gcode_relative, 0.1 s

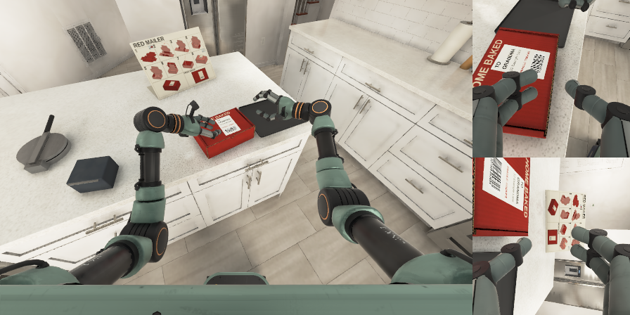R 737 -94 183, 52 82 -23, 14 18 97, 45, tips 0 -32 145, 12 31 146, -12 30 146. L 623 83 161, 50 -65 -57, -79 -61 0, 32, tips 0 25 145, 12 -24 146, -12 -24 147. Base. Head 0 52. Camera 130 0 613, 61 0 -79, 0 -100 0

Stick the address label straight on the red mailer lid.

M2
